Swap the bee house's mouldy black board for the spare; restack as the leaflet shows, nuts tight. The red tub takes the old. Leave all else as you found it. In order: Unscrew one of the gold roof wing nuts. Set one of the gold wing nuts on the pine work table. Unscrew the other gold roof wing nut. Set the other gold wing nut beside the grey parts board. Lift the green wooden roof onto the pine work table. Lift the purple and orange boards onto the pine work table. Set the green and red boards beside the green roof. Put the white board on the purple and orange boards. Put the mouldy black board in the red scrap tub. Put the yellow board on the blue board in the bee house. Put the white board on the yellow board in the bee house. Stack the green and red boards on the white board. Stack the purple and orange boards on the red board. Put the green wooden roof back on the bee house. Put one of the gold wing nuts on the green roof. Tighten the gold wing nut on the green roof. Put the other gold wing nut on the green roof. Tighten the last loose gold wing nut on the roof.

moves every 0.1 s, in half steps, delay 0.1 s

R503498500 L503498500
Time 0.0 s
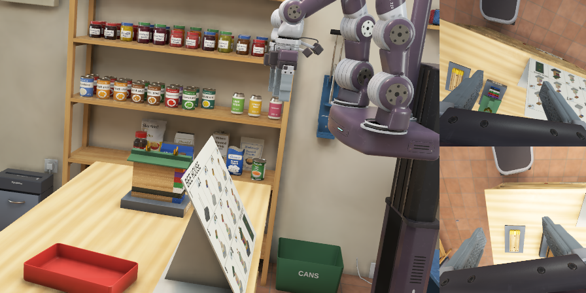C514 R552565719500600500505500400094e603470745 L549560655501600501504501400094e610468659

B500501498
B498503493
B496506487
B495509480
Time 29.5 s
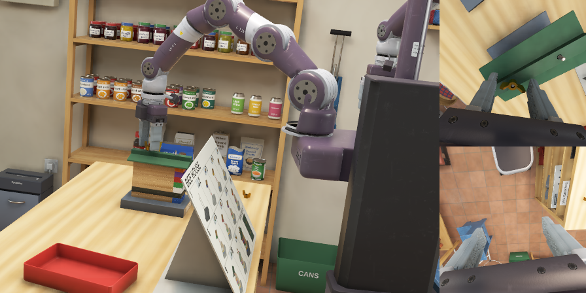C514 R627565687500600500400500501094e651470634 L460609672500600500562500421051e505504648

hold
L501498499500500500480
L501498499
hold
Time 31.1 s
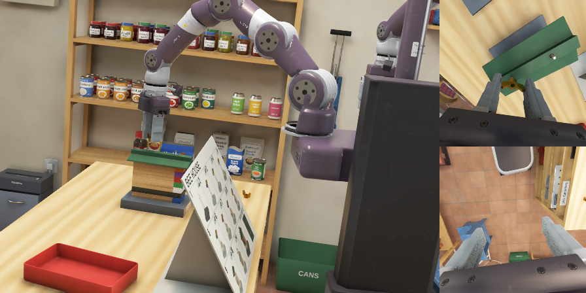C514 R627565687501600500400501501094e651470634 L463602674499600500562501421039e510497648

L579494542
L596502553
L607504559
L610516560
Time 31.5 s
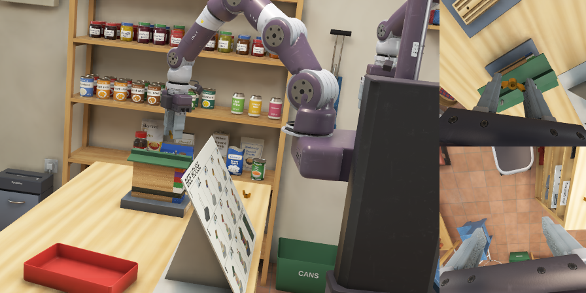C514 R627565687501600500400501501094e651470634 L482602685499600500562500421039e520493654

L602530556
L594554550
L587572548
L585586547
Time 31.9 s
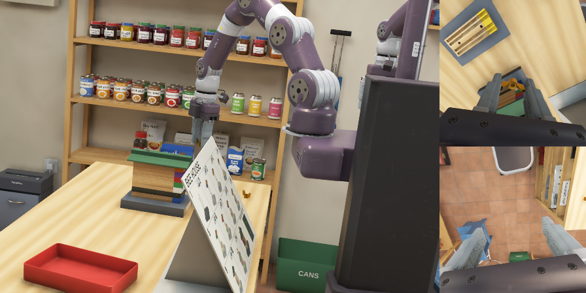C514 R627565687501600500400501501094e651470634 L502612696499600499562500421039e527497665

L584588545
L580586544
L572584538
L555584528
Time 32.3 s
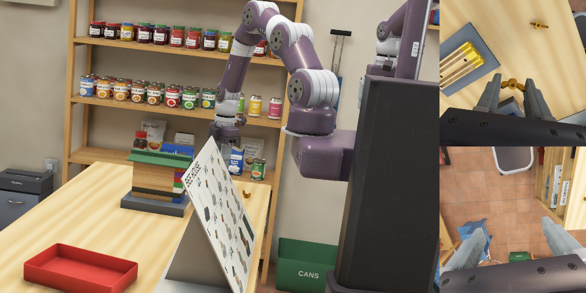C514 R627565687501600500400501501094e651470634 L518630705499600499562499421039e533510678

L535588517
L517582509
L506572503501500499500
L501552499
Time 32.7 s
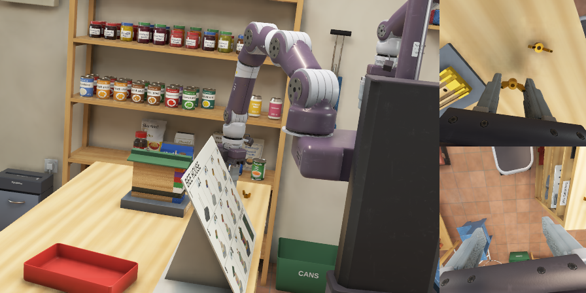C514 R627565687500600500400500501094e651470634 L522647707500600499562499421039e533524684

L500534497
L500514497
hold
hold
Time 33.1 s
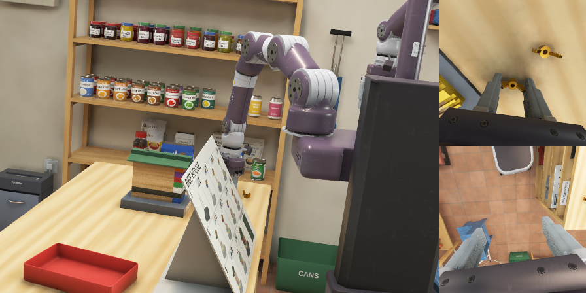C514 R627565687500600500400500501094e651470634 L522652707500600500562500421039e533528685

hold
L501498499
hold
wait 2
L501498499501500501522
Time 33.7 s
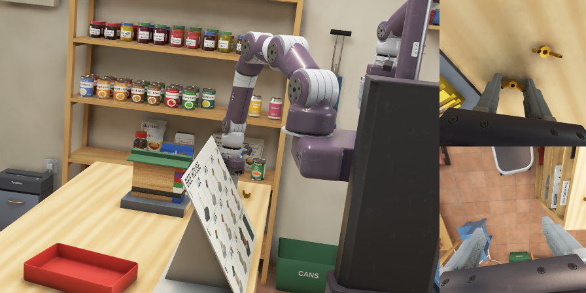C514 R627565687500600500400501501094e651470634 L522652707500600499562499421039e533528685

hold
L501498499500500500500
hold
hold
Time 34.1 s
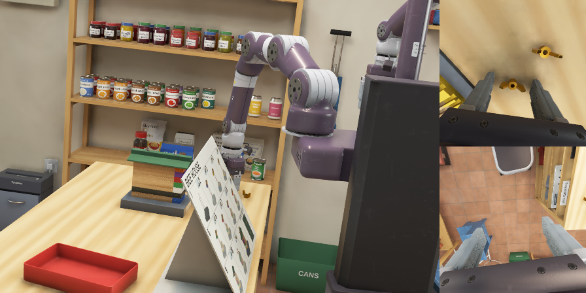C514 R627565687501600500400501501094e651470634 L522652707500600499562500421061e533528685

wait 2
L500482497
L502462496
L500434494500504500500
L496410493500510500500
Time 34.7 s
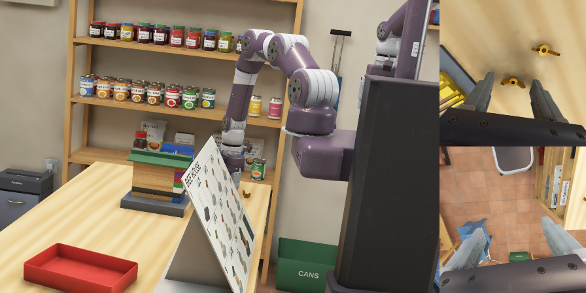C514 R627565687501600500400501501094e651470634 L522647707500600500562500421061e533521683

L482398484500526500500
L469396471499546499500
L457394464499564499500
L450394459497572500500
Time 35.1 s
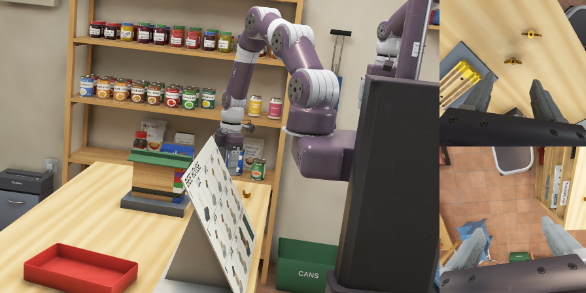C514 R627565687500600499400500501094e651470634 L517626703500600500541500409061e532504673

L449400455499570501500
L447410453497562500500
L440432449497548500500
L429454443497534500500
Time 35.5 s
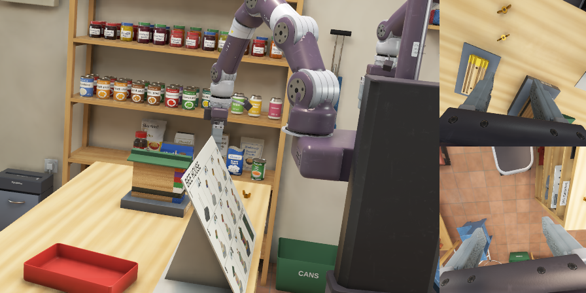C514 R627565687500600500400500501094e651470634 L506606695500600501495501400061e530491660

L416476433499518501500
L407492427499508501500
L406500426
L410502427
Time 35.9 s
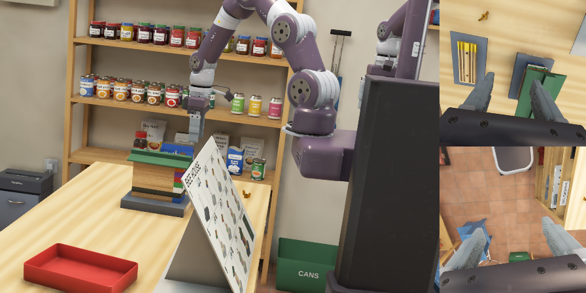C514 R627565687500600500400500501094e651470634 L488603682500600500482501402061e521491651

L425504438
L444510453
L465518470
L482528484
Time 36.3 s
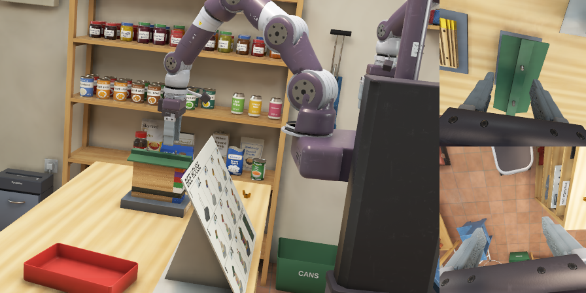C514 R627565687500600500400500501094e651470634 L474604671500600500482500402061e513495647

L493522493
L500510497
hold
L503498497
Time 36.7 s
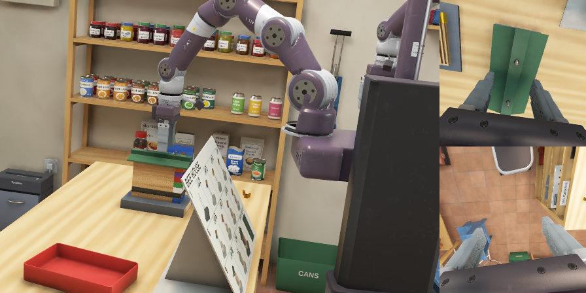C514 R627565687500600500400501501094e651470634 L472608670500600500483500402061e512497647

hold
hold
L492508500500498500484
L484520501
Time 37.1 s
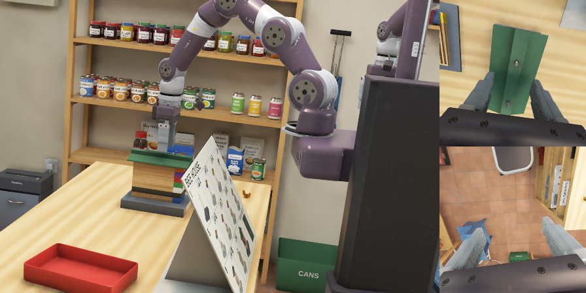C514 R627565687500600500400500501094e651470634 L472609670500600500483500401059e511498647

L489524499
L496520498
hold
hold
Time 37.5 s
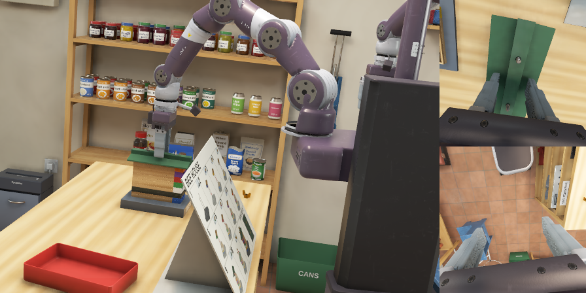C514 R627565687501600500400501501094e651470634 L470613670500600500483500401045e508501648

L504498499
hold
hold
hold
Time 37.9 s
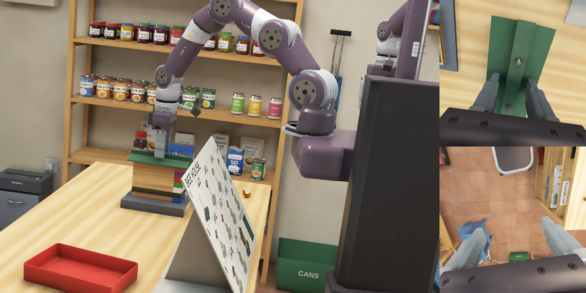C514 R627565687500600500400500501094e651470634 L470613670500600500483500401045e509501648

L501498499500500500468
hold
L501496499500502500500
hold
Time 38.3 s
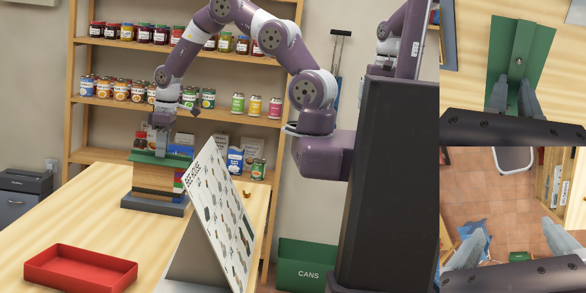C514 R627565687501600500400501501094e651470634 L470613670500600500483500401021e508501648

hold
L501494499
L503478497
L503458497
L503442497
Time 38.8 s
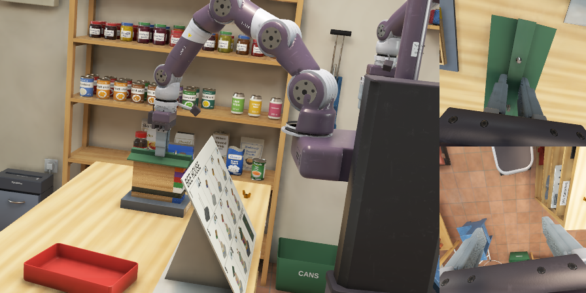C514 R627565687501600500400501501094e651470634 L470611670500600500483500402021e510499647

L503434494
L500442482
L496458466
L494478446
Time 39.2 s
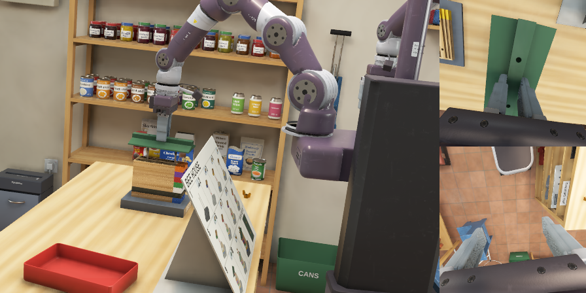C514 R627565687500600500400501501094e651470634 L470599668500600500483500402021e514492643

L491492427
L487504404
L483514389
L484528380
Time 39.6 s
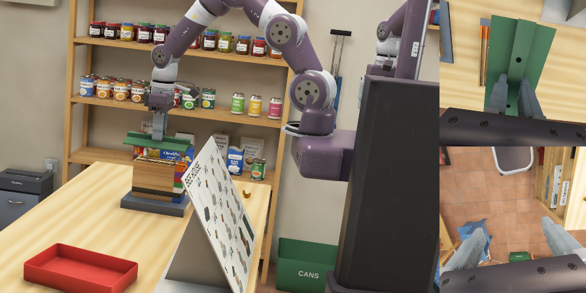C514 R627565687500600500400500501094e651470634 L466599652500600501482501402021e512490633

L484538380
L483546383
L483552386
L482552384
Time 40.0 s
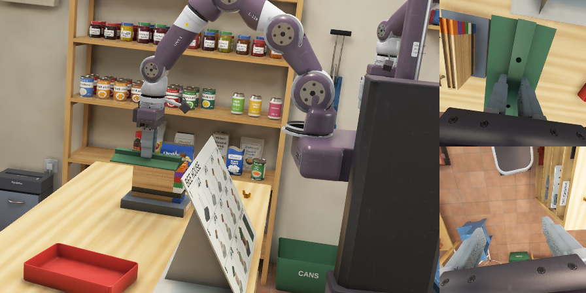C514 R627565687500600500400500501094e651470634 L463607627500600501483501402021e505496621

L482552384
L483552386
L483552386
L485550387
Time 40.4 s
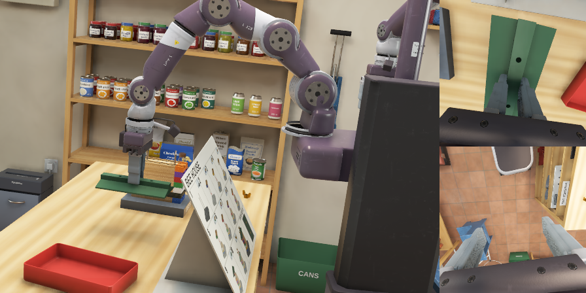C514 R627565687500600500400500501094e651470634 L458619604500600501483501402021e499506607

L484550393496500501500
L488548409
L491548427
L494556452
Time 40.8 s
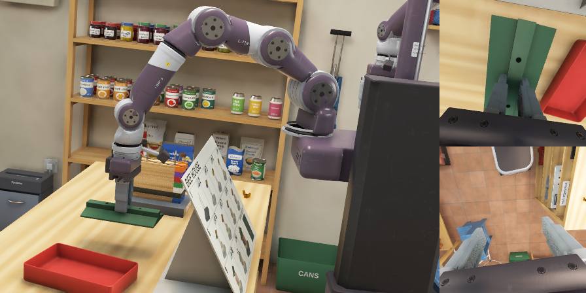C514 R627565686500600500400500501094e651470634 L455629583501600500483500402021e495517595

L496566471
L498568489
L500562497
L500546500
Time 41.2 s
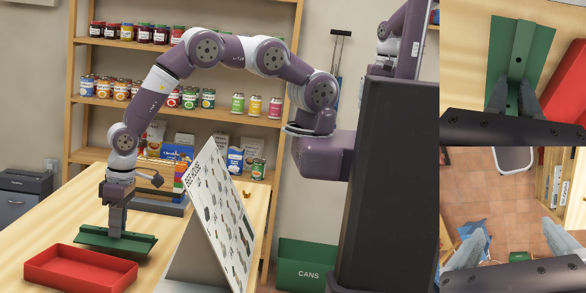C514 R627565687500600500400500501094e651470634 L454643578501600500483500402021e492529591

L501528501
L501512501
hold
hold
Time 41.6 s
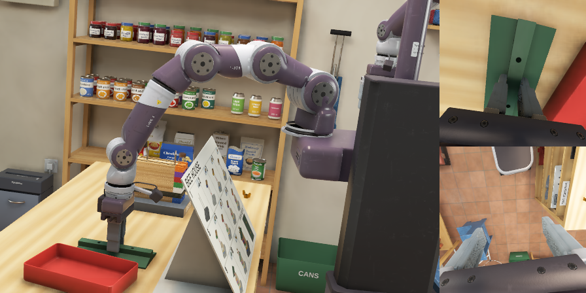C514 R627565687500600500400500501094e651470634 L454649578500600500483500402021e492533591

hold
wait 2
L501500501500500500540
L501500501500500500540
L503500500500500500540
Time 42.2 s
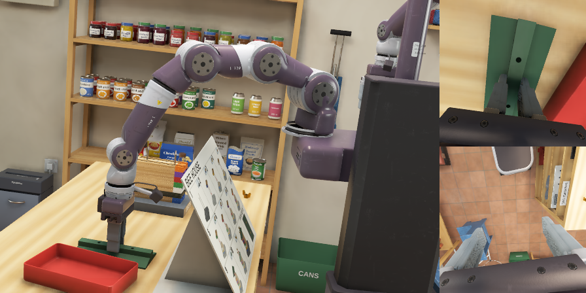C514 R627565687500600500400500501094e651470634 L454649578500600500482500402039e492533591

L503498500500500500518
hold
hold
hold
hold
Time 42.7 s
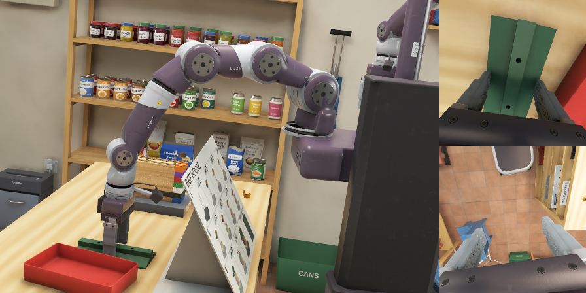C514 R627565687500600500400500501094e651470634 L454649578500600500482500402073e492533591

L501486501
L501468501
L503446503
L504430504
L506426516
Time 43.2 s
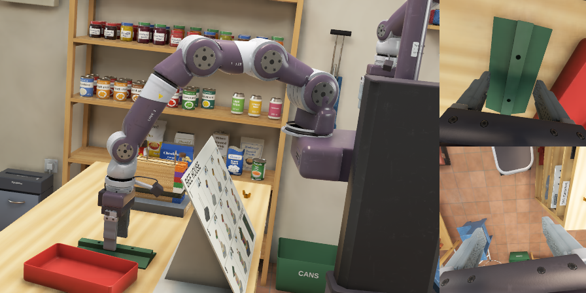C514 R627565687501600500400501501094e651470634 L454641578500600500483500402073e494525592

L508432536
L514442560
L517448582
L522450599
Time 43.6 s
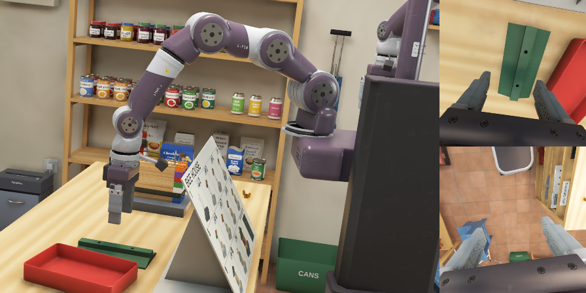C514 R627565686501600500400501501094e651470634 L456628587500600500483499402073e497512600

L524446610
L525444615
L524442616
L524442616
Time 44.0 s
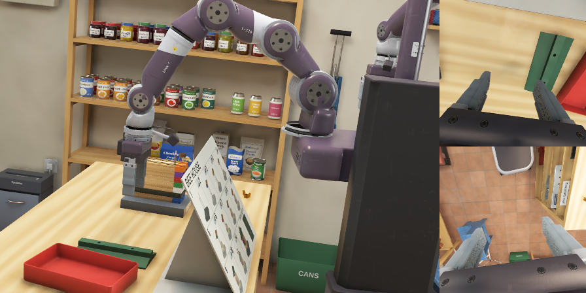C514 R627565687501600500400501501094e651470634 L460617609500600499483499402073e502500614

L525442617
L525448617
L525454620
L526466622
